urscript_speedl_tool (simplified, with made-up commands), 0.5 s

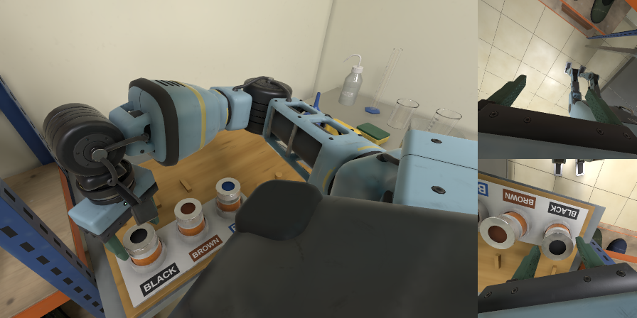R -181 357 218, 1 100 0, -41 0 -91, 66. L -331 162 -279, 0 100 0, 55 0 83, 110. Base. Head -56 40. Camera 455, 0 64 77, 100 0 0

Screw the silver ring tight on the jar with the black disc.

right: speedl(in_tool([0.000, 0.000, -0.008, 0.00, 0.00, -1.93]), a=5)
right: rq_move(102)
left: speedl(in_tool([0.000, 0.000, 0.000, 0.00, 0.00, 0.00]), a=5)
left: rq_move(0)
set_base([0.000, 0.000, 0.000])
set_head([0.00, 0.00])
